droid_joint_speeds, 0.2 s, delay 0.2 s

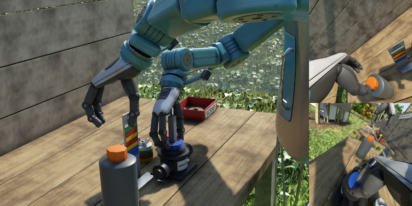R joints 51 28 -65 103 62 -59 5, 411 3 87, -19 14 -97, 50 87 3, 49, tips 15 14 125, 22 78 126, 4 79 125. L joints 117 58 -119 122 58 -56 69, 493 232 224, 0 0 -100, -99 14 0, 52, tips 15 -13 124, 21 -80 126, 4 -80 125. Torso joints 322. Base. Camera 264 1024 509, 17 -94 -30, -98 -17 -5

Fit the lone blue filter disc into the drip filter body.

[0.00, 0.00, 0.00, 0.00, 0.00, 0.00, 0.00, 0.40, -0.001, -0.017, 0.000, 0.000, 0.015, 0.000, 0.000, 0.015, 0.001, 0.00, 0.00, 0.00, 0.00, 0.00, 0.00, 0.00, 0.46, 0.000, 0.000, 0.000, 0.000, 0.000, 0.000, 0.000, 0.000, 0.000, 0.000, 0.000, 0.000, 0.00]
